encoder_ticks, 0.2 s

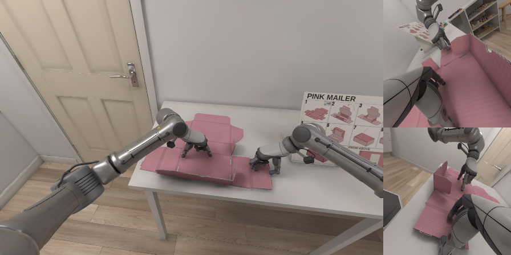R joints 41 50 -46 94 92 -67 -40, 594 -221 14, -15 0 -99, 18 98 -3, 27, tips 14 19 124, 17 78 124, 6 47 80, -11 43 71. L joints 40 26 -39 91 63 -70 -30, 643 53 14, 1 0 -100, -22 97 0, 72, tips 9 9 133, 15 -110 135, 7 -47 79, -11 -44 70. Torso joints 789. Base. Camera 133 8 645, 74 10 -67, 13 -99 0
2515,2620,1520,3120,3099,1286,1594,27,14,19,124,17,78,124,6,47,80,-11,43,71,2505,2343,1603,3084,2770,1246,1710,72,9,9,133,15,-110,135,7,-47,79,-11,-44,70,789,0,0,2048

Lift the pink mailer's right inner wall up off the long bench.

2568,2613,1462,3158,3011,1241,1708,12,16,28,123,17,78,124,6,47,80,-11,43,71,2499,2339,1599,3059,2777,1256,1688,68,9,6,134,16,-109,135,7,-47,79,-11,-44,70,788,0,0,2048
